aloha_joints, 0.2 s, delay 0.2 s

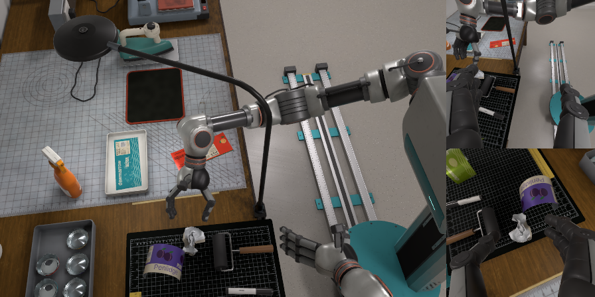R joints 64 9 -33 46 -113 79 -144, 757 -37 132, 20 61 -77, 94 -33 -2, 73, tips 0 -44 145, 23 46 147, 0 47 146, -23 63 146. L joints 40 38 -13 118 -86 88 -122, 461 135 295, 17 -81 -55, -99 -12 -12, 126, tips 0 76 145, 23 -74 147, 0 -74 147, -23 -74 147. Torso joints 616. Camera 708 529 1281, -5 -56 -83, -99 12 -2
[0.702, 0.657, -0.225, 2.057, -1.501, 1.542, -2.128, 1.00, 0.000, 0.076, 0.145, 0.023, -0.074, 0.147, 0.000, -0.074, 0.147, -0.023, -0.074, 0.147, 1.114, 0.163, -0.582, 0.804, -1.975, 1.379, -2.508, 0.58, 0.000, -0.044, 0.145, 0.023, 0.046, 0.147, 0.000, 0.047, 0.146, -0.023, 0.063, 0.146, 0.616]

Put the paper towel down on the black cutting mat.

[0.702, 0.657, -0.225, 2.057, -1.500, 1.542, -2.128, 1.00, 0.000, 0.076, 0.145, 0.023, -0.074, 0.147, 0.000, -0.074, 0.147, -0.023, -0.074, 0.147, 1.132, 0.238, -0.568, 0.835, -1.929, 1.441, -2.527, 1.00, 0.000, -0.073, 0.147, 0.023, 0.070, 0.148, 0.000, 0.073, 0.147, -0.023, 0.070, 0.148, 0.616]
